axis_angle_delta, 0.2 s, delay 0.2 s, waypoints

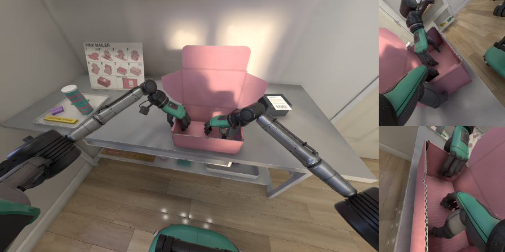R 531 -26 797, 0 0 -100, 50 87 0, 63, tips 15 8 125, 21 86 125, 4 86 125, -13 86 122, -28 88 109. L 537 147 823, 0 0 -100, -3 100 0, 21, tips 16 -33 122, 21 -68 125, 4 -69 124, -12 -76 122, -28 -69 109. Base. Head 10 38. Camera 152 15 1263, 67 14 -73, 17 -98 -3

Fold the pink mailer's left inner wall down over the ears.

right position: -0.1 -0.1 -0.8; rotation: 0.93 0.33 -0.13 0.3; gripper: 6.1; thumb: 0.1 0.2 0.0; index: 0.0 0.0 0.0; middle: 0.0 0.1 0.1; ring: 0.0 0.0 0.0; little: 0.0 0.0 0.0
left position: 0.2 0.4 0.5; rotation: -1.00 0.04 -0.06 0.7; gripper: 0.2; thumb: 0.0 -1.0 -0.2; index: -0.1 1.0 -0.2; middle: 0.0 0.7 -0.1; ring: 0.0 0.4 0.0; little: 0.0 0.2 0.0
base: 0.0 0.1 0.0
